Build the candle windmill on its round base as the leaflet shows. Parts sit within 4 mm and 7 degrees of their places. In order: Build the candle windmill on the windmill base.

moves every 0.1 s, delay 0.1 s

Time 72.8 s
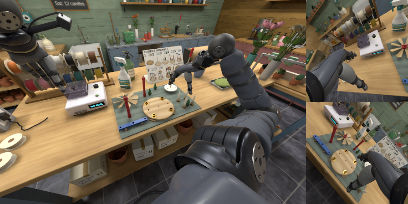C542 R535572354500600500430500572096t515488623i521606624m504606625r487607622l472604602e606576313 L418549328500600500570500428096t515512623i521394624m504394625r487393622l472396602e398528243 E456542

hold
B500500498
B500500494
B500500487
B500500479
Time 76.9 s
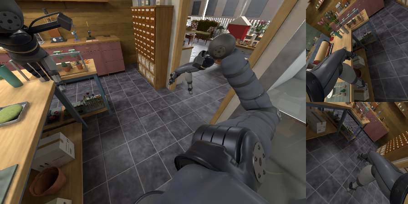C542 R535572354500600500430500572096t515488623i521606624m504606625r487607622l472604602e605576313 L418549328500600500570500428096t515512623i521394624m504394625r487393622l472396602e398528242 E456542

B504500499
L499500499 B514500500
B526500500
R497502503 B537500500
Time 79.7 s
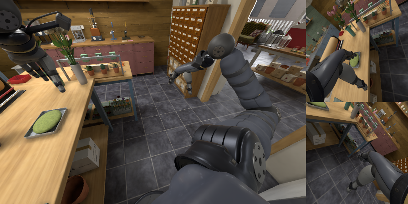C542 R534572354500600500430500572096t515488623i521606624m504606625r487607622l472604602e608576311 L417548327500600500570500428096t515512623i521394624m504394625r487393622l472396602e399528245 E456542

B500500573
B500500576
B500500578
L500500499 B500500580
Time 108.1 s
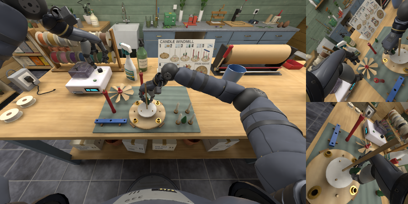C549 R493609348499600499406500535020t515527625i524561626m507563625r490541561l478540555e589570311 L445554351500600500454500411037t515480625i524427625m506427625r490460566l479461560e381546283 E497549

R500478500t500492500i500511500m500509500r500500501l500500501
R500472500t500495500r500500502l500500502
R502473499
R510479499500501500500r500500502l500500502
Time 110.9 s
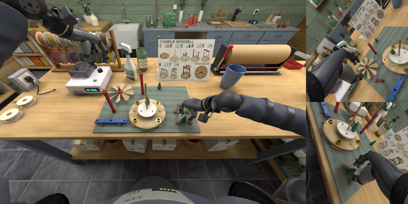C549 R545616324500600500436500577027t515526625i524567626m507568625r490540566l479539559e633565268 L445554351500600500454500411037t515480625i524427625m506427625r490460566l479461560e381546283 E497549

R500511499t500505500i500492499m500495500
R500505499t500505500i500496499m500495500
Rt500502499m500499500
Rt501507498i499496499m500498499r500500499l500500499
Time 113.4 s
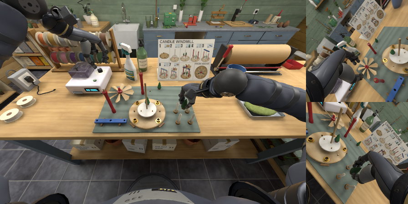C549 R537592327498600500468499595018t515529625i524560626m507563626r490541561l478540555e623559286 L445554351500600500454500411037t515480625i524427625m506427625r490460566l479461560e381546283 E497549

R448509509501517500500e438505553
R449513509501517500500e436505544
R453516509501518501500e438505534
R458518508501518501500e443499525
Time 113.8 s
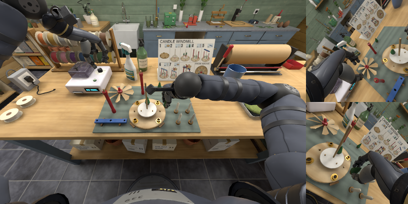C549 R515596331498600502493498600018t515529625i524560626m507563626r490541561l478540555e598562308 L445554351500600500454500411037t515480625i524427625m506427625r490460566l479461560e382545283 E497549

R469517506501515501500e459490517
R481515504501511501500e473491509
R492512502500506500500e486498504
R498508500e495501501
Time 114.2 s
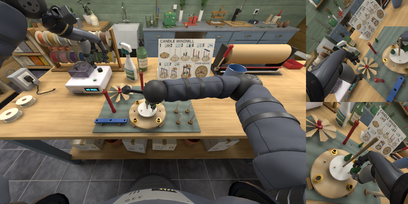C549 R501603334497600504516497599018t515529625i524560626m507563626r490541561l478540555e579560316 L445554351500600500454500411037t515480625i524427625m506427625r490460566l479461560e382545283 E497549

R501506499e501502500
hold
R500501500
R500500500
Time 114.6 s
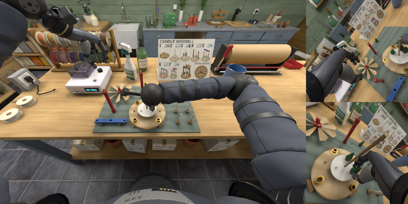C549 R500606334497600504518497598018t515529625i524560626m507563626r490541561l478540555e577560316 L445554351500600500454500411037t515480625i524427625m506427625r490460566l479461560e381545283 E497549

hold
hold
R501501500
R501502499500500501500
R500503499t502506499m499497499l500500499
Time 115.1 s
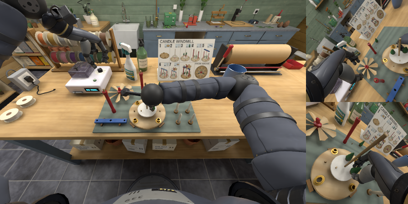C549 R501606334497600503518497598018t515529625i524560626m507563626r490541561l478540555e578560316 L445554351500600500454500411037t515480625i524427625m506427625r490460566l479461560e381545283 E497549

R500504500
R500506500
R500506500
R500504500
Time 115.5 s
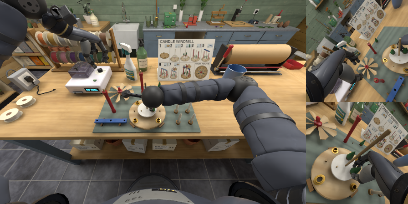C549 R500608334497600503518497598018t515528625i524560626m506563625r490541561l478540555e578562316 L445554351500600500454500411037t515480625i524427625m506427625r490460566l479461560e381545283 E497549

R500502500
hold
hold
Rt500505499i499497499m500499499 L510504504
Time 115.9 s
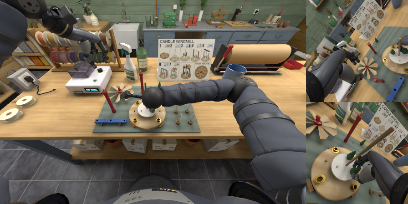C549 R500609334497600504518497598018t516528625i524560626m506563625r490541561l478540555e578562316 L445554351500600500454500411037t515480625i524427625m506427625r490460566l479461560e381545283 E497549

Rt500502500i500499500 L521509510
Rt500499500i500501500m500501500 L531515517
R501498500t500498500i500502500m500502500 L539518522
R501489500t500497500i500504500m500504501 L542519524
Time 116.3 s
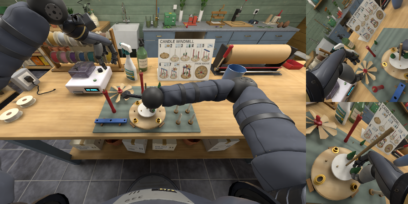C549 R501609334497600504518497598020t515527625i524561626m506563625r490541561l478540555e578562316 L455559356500600500454500411037t515480625i524427625m506427625r490460566l479461560e386546289 E497549

R501478500t500496500i500505500m500505500e500487501 L541519525e529501524
R501472500500501500500t500494499i500511499m500507500r500500502l500500502e501471502 L540519526
R503471501500502500500t500496499i500508499e501460500 L540520526501501500500
R515475504500504500500r500500503l500500503e513466496 L539522526
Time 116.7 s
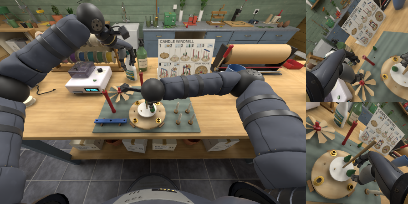C549 R501599334497600504519497598032t515522625i524569626m506570625r490541562l478540556e578555316 L473567368500600499454500411037t515480625i524427625m506427625r490460566l479461560e400547300 E497549

R528480508499505500500e525477491 L539523525501501500500
R539483510499504500500r500500502 L540525524501501500500
R546484511499503499500r500500502l500500501 L539527524
R548483512499504499500 L538526525501501500500
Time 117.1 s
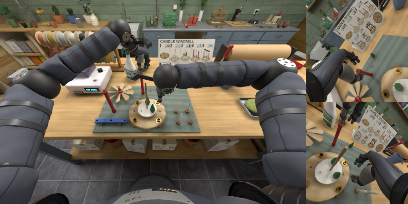C549 R514591338497600503525498597035t515521624i524572625m506572625r490541565l478540558e588545313 L491578379500600500452500412037t515480625i524427625m506427625r490460566l479461560e416551308 E497549

R548485512499505499500 L536529524
R547485512500505499500l501499501 L533531524
R547485513500505499500e533495475 L531533523500501500500
R547484514499505500500t500501500e530494474 L526537520
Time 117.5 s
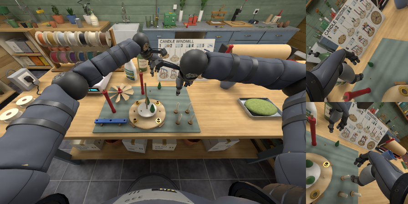C549 R535584343498600502532498595036t515521624i524572625m506572625r490541566l478540559e606544303 L506591389500600499451499413037t515480625i524427625m506427625r490460566l479461560e435555313 E497549

R546483514499505500500 L520540515e532511500
R546483514500505499500 L511533509e518507499
R545482514500504499500 L503521504501501500500e507505499
R545483514499503499500 L500512502
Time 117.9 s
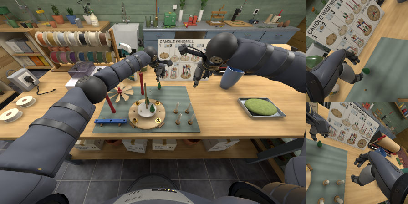C549 R556577349499600501539499592035t515522624i524572625m506572625r490541566l479539559e618542291 L514606395499600499450499413037t515480625i524427625m506427625r490460566l479461560e449560313 E497549

R545483514500503499500 L499506501
R546484513500504500500 L500502500
R544485512500504500500
R533489509500503499500
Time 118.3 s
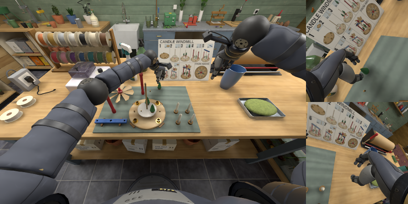C549 R576570355499600501543500590035t515522624i524572625m506572625r490541566l479539559e625543282 L514609395499600500450499414037t515480625i524427625m506427625r490460566l479461560e450561313 E497549

R520493505500502499500
R510496503
R504498501
R501499500
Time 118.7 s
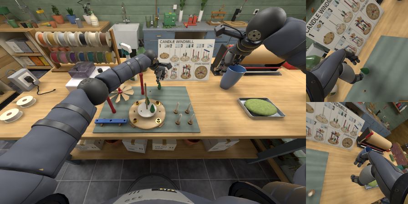C549 R585567358500600500545500589035t515522624i524572625m506572625r490541566l479539559e627543279 L514609395499600500450499414037t515480625i524427625m506427625r490460566l479461560e450561313 E497549

hold
R500500500
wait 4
R499500500
hold
hold
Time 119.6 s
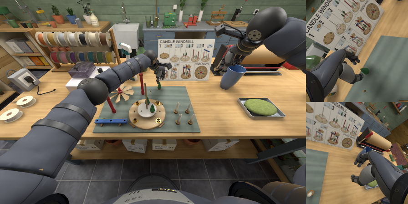C549 R585567358500600500545500589035t515522624i524572625m506572625r490541566l479539559e627543279 L514609395499600500450499414037t515480625i524427625m506427625r490460566l479461560e450561313 E497549

hold
L500509499t500494500i500505500m500505500
L499518499500500499500
L499523499t500494500m500505500
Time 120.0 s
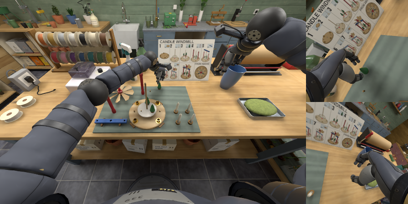C549 R585567358500600500545500589035t515522624i524572625m506572625r490541566l479539559e627543279 L514612395500600500450500414033t515477625i524429625m506430625r490460566l479461560e450562313 E497549

L499522500t500495500i500505500m500505500
L500518500t500495500m500505500
R500500499 L500511500t500495500i500505500m500505500
L500505499t500495500i500505500m500505500
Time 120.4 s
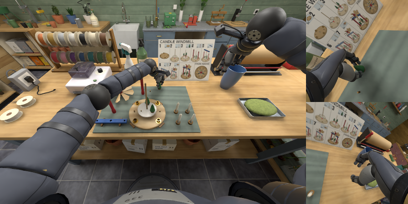C549 R585567358500600500545500589035t515522624i524572625m506572625r490541566l479539559e627543279 L514620395500600500450500414020t515471625i524435625m506436625r490460566l479461560e451567312 E497549

Lt500501500i500505500m501500500
Lt500496499i500501500m500502499r500500499l500500499
Lt501495498r500500497l500500498
L500497500t501494498i499500499l501500497
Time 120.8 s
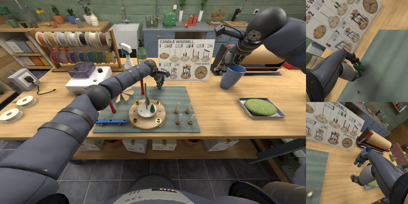C549 R585567358500600501545500589035t515522624i524572625m506572625r490541566l479539559e627543279 L514621395500600500450500414019t515470625i524437626m506437626r490460566l479461559e451568312 E497549

L500492500r500500497
L500488500t500496499i499502499r500499498l500499498
L500489500r500499498
L500493500
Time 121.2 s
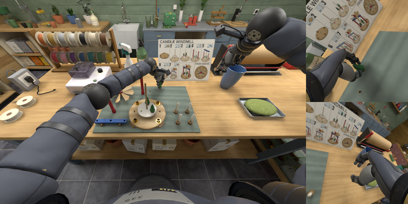C549 R585567358500600500545500589035t515522624i524572625m506572625r490541566l479539559e627543279 L514618395500600500450500414018t515469624i524435625m506437626r490460562l479460556e450567312 E497549

L500496500
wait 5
L499500500
hold
hold
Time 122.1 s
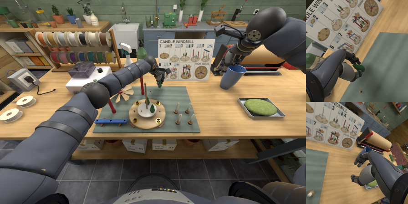C549 R585567358500600500545500589035t515522624i524572625m506572625r490541566l479539559e627543279 L514616395500600500450500414018t515469624i524436625m506437626r490459561l478460556e450566313 E497549

hold
L499487499500496500500
L498473497501492500500
L495460492501489500500e482476502
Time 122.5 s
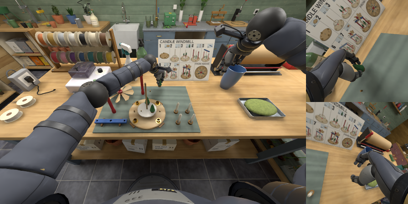C549 R585567358500600500545500589035t515522624i524572625m506572625r490541566l479539559e627543279 L513612395500600500453500412018t515469624i524436625m506437626r490459561l478460556e449565313 E497549

L491454486501487500500e479471503
L485453479500487500500
L481457472500488500500
L477464467500490500500
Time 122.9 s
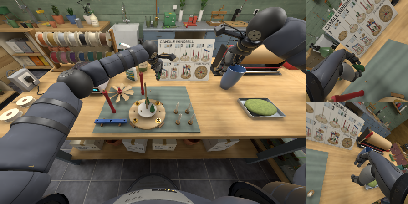C549 R585567358500600500545500589035t515522624i524572625m506572625r490541566l479539559e627543279 L508593387500600502471502404018t515469624i524436625m506437626r490459561l478460556e439554314 E497549

L474470463500492501500
L471476460499493501500e462483490
L469481458499493500500
L467488457499491500500
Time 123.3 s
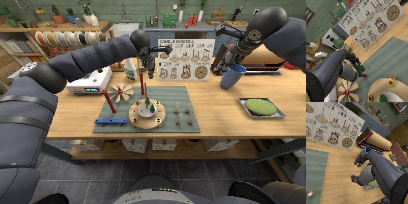C549 R585567358500600500545500589035t515522624i524572625m506572625r490541566l479539559e627543279 L497580371500600503483502401018t515469624i524436625m506437626r490459561l478460556e423546310 E497549

L468494457499490500500
L473501456499488501500
L480508455500486501500
L492517456500485501500e496502498
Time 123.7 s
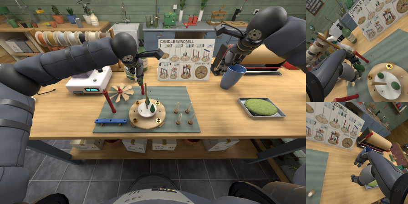C549 R585567358500600500545500589035t515522624i524572625m506572625r490541566l479539559e628543279 L484579352499600503500503400018t515469624i524436625m506437626r490459561l478460556e408544304 E497549

L501525459499485501500e507504504
L506535467499487501500e514512508
L506542477499490501500t499497499m500503498l500500499e513519508
Re500497499 L505542486499494500500
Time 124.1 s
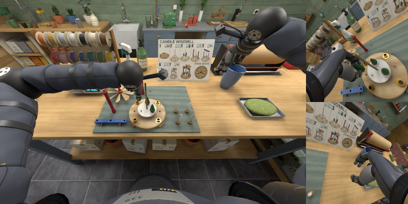C549 R585567358500600500545500589035t515522624i524572625m506572625r490541566l479539559e627543279 L484591336498600504521504402018t515469624i524436625m506437626r490459561l478460556e408547305 E497549

L502537493499497500500
L501525497
L500513499
L500505501
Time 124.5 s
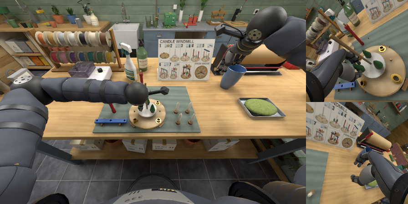C549 R585567358500600500545500589035t515522624i524572625m506572625r490541566l479539559e627542279 L485605333498600503525503403018t514470624i523436625m506437625r490459561l478460555e411555307 E497549

L500503500
hold
Lt501496500m500502500
hold
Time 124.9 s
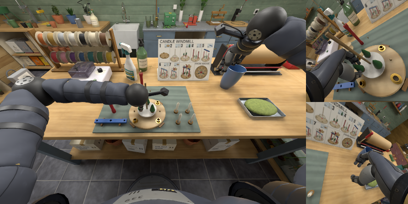C549 R585567358500600500545500589035t515522624i524572625m506572625r490541566l479539559e627542279 L485606333497600503525503403018t514470624i523436625m506437625r490459561l478460555e411556306 E497549

hold
L500500501
L500500501501500499500
L499501501501500498500
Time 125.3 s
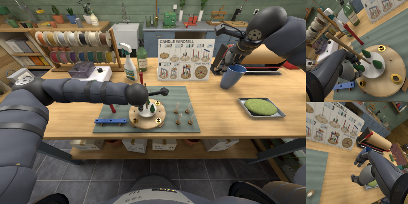C549 R585567358500600500545500589035t515522624i524572625m506572625r490541566l479539559e627542279 L485606333498600503525503403018t515470625i523436625m506437625r490459561l478460555e411556307 E497549

L499501501
L500502501
L500504500
L500506500
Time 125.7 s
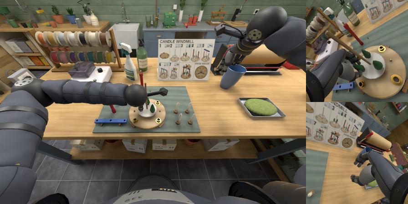C549 R585567358500600500545500589035t515522624i524572625m506572625r490541566l479539559e627542279 L485607334499600503525504403018t515470625i523436625m506437625r490459561l478460555e410556306 E497549

L500506500
L500504500
L500502499
hold
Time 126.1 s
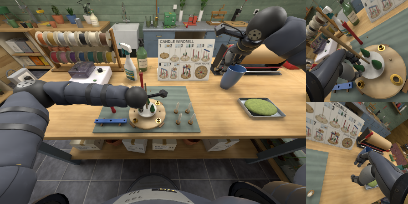C549 R585567358500600500545500589035t515522624i524572625m506572625r490541566l479539559e627542279 L485609334499600503525504403018t515470625i523436625m506437625r490459561l478460555e410558306 E497549

L500500500
hold
hold
Lt500497499m500501500
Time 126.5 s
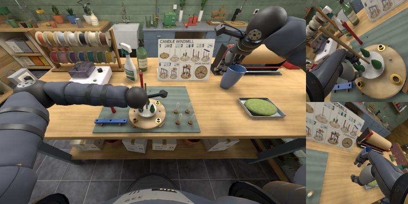C549 R585567358500600500545500589035t515522624i524572625m506572625r490541566l479539559e627542279 L485609334499600503525504403018t515470625i523436625m506437625r490459561l478460555e410558306 E497549

Lt500499500i500501500
Lt500501500i500499500m500499500
L500498500t500502500i500498500m500498500
L500488500t500504500i500496500m500496500
L500477500t500505500i500495500m500495500
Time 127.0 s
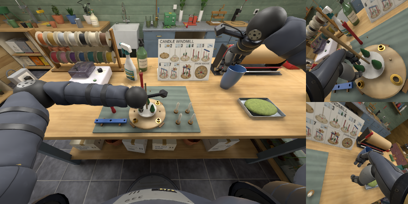C549 R585567358500600500545500589035t515522624i524572625m506572625r490541566l479539559e627542279 L485608334499600503525503403021t515471625i523435625m506436625r490459561l478460555e410558306 E497549

L499471500t500510500i500491500m500490500r500500502l500500502
Re500500500 L497470500i500493500e498481499
L487472503t500505500
L476474505499500500500r500500502l500500502
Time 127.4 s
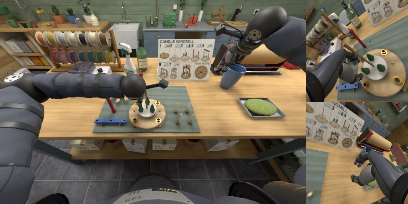C549 R585567358500600500545500589035t515522624i524572625m506572625r490541566l479539559e627542279 L484596334499600504525504403040t515481625i524426625m506426625r490459563l478460557e410552306 E497549

L465474508
L457473509499500500500r500500502
L453475509r500500502l501500501
L452478509499500500500l501501501e464492469
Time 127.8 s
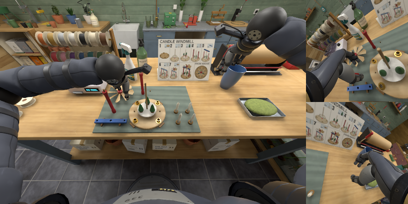C549 R585567358500600500545500589035t515522624i524572625m506572625r490541566l479539559e627542279 L467584338499600502525502403041t515481625i524425625m506425626r490459565l478460558e397547298 E497549

L451483508e466494467
L453487506499500500500
L463493504
L475499502
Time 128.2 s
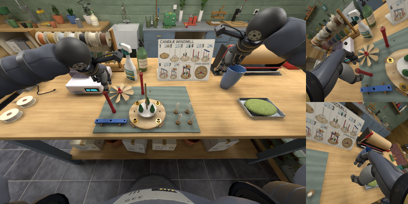C549 R585567358500600500545500589035t515522624i524572625m506572625r490541566l479539559e627542279 L447577341500600501525501403041t515481625i524425625m506425626r490459566l479461559e382545284 E497549

L488502501
L496503501
hold
hold
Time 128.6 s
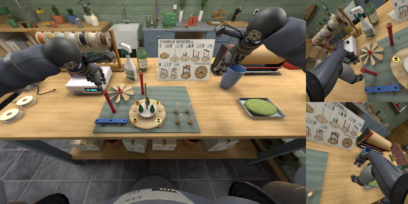C549 R585567358500600500545500589035t515522624i524572625m506572625r490541566l479539559e627542279 L442578341499600501525501403041t515481625i524425625m506425626r490459566l479461559e378546279 E497549

hold
L500514499499500499500t500494500i500504500m500505500
L500528499t500493500i500505500
L499536500i500505500m500505500
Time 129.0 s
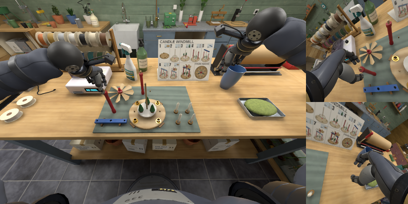C549 R585567358500600501545500589035t515522624i524572625m506572625r490541566l479539559e627542279 L442582341500600500525500403036t515479625i524427625m506428626r490459566l479461559e378547279 E497549

L500536500t500494500i500505500m500505500
L500528499t500494500i500505500m501505500
L500518499t500494500i500505500m501505500e499504499
L500508500t500495500i500505500m500506500
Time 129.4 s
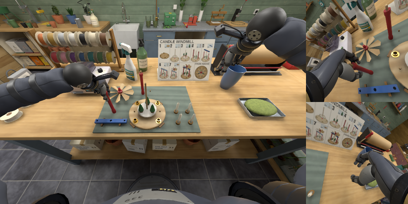C549 R585567358500600500545500589035t515522624i524572625m506572625r490541566l479539559e628542279 L442596341500600500525500403022t515471625i524434625m506434626r490459566l479461559e377554278 E497549

L500502500t500494500i500505500m500506500
Lt500494500i500505500m500506500
Lt500494500i500505500m500506500
Lt500497499i500501500m500502499
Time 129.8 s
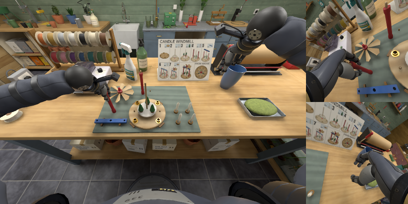C549 R585567358500600500545500589035t515522624i524572625m506572625r490541566l479539559e627542279 L442597341500600500525500403012t515467625i524439626m507439626r490459566l479461559e377553278 E497549

Lt500495498i500501499m500502498r500500499l500500499
Lr500500498l500500498
L500499500r500500497
L500495500
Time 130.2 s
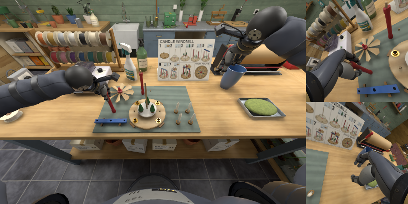C549 R585567358500600500545500589035t515522624i524572625m506572625r490541566l479539559e627542279 L442597341500600500525500403012t515466625i524439625m507439626r491459565l479461558e377553278 E497549

L500491500
L500489500
L500489500
L500493500
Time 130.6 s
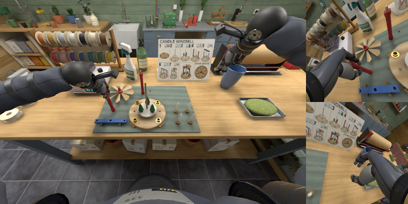C549 R585567358500600500545500589035t515522624i524572625m506572625r490541566l479539559e627542279 L442593341500600500525500403012t515466625i524439625m507439625r491460563l479461557e377552278 E497549

L500497500
hold
L500499500
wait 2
L506495499
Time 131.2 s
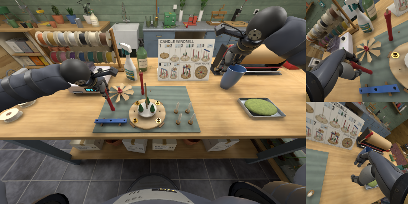C549 R585567358500600500545500589035t515522624i524572625m506572625r490541566l479539559e627542279 L442592341500600500525500403012t515466625i524439625m507439625r491460563l479461557e377552278 E497549

L514489498
L527487497
L538488497
L545490496e530489532
